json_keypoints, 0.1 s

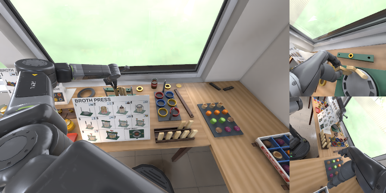R 448 -399 385, 0 0 -100, 17 99 0, 96, tips 15 -12 123, 21 106 124, 4 106 125, -13 107 122, -28 104 102. L 477 510 147, 0 -1 -100, -39 -92 1, 7, tips 15 -34 124, 24 -55 125, 6 -57 125, -10 -43 56, -22 -41 51. Base. Head 27 48. Camera 63 36 687, 59 30 -75, 46 -89 0
{"right": {"points": [447.5, -398.7, 505.1, 437.7, -455.9, 385.1, 457.4, -341.6, 385.0], "thumb": [15.0, -12.0, 123.1], "index": [21.1, 105.6, 124.2], "middle": [4.0, 106.3, 125.3], "ring": [-12.5, 106.7, 121.6], "little": [-28.1, 104.4, 102.2]}, "left": {"points": [477.2, 510.8, 266.8, 471.3, 497.2, 147.0, 482.1, 522.3, 146.7], "thumb": [15.4, -33.8, 123.9], "index": [23.7, -55.1, 125.4], "middle": [6.4, -57.0, 124.7], "ring": [-10.1, -42.7, 56.1], "little": [-21.7, -41.5, 51.0]}, "base": [0.0, 0.0, 0.000], "head": [0.474, 0.839]}

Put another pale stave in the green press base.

{"right": {"points": [447.4, -398.8, 505.1, 437.6, -455.9, 385.0, 457.3, -341.6, 385.1]}, "left": {"points": [478.6, 510.1, 265.2, 475.0, 501.2, 145.2, 482.3, 519.8, 145.3], "thumb": [18.8, -47.9, 119.1], "index": [21.4, -45.0, 121.4], "middle": [5.5, -52.0, 122.1], "ring": [-10.5, -42.2, 55.9], "little": [-21.2, -41.5, 50.9]}, "base": [0.1, -0.2, 0.000]}
